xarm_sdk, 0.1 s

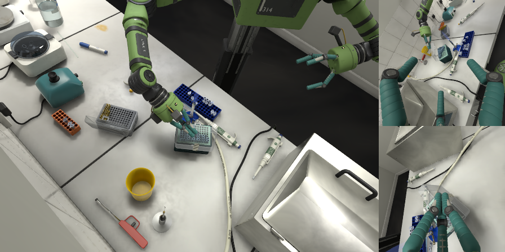R 549 -316 1075, 41 70 -59, 87 -50 0, 2. L 393 37 1220, 11 -90 -43, -97 0 -25, 102. Camera 925 -432 1759, -50 13 -86, 5 99 13
right.set_servo_cartesian([548.8, -315.7, 1074.7, 179.5, -54.2, 60.4])
right.set_gripper_position(17)
left.set_servo_cartesian([393.0, 36.9, 1220.4, -150.2, -60.4, -116.7])
left.set_gripper_position(850)

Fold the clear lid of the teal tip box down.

right.set_servo_cartesian([515.6, -317.6, 1061.9, 180.0, -53.5, 65.5])
right.set_gripper_position(0)
left.set_servo_cartesian([393.2, 36.8, 1220.4, -150.2, -60.3, -116.7])
